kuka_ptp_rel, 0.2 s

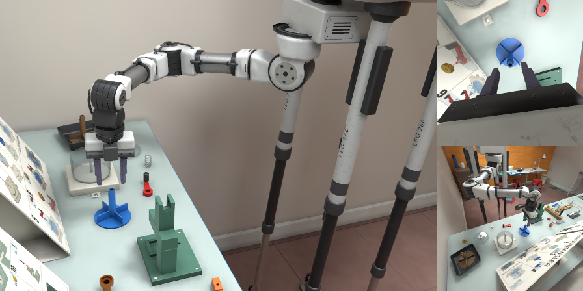R joints 46 83 -88 104 83 -94 154, 737 49 121, 0 0 -100, -99 11 0, 46. Torso joints 646. Base. Camera 870 985 743, -36 -80 -48, -93 36 8

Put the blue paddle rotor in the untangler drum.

PTP_REL {A1 -0.02, A2 -0.59, A3 -0.60, A4 -0.09, A5 -0.72, A6 0.44, A7 -0.04}
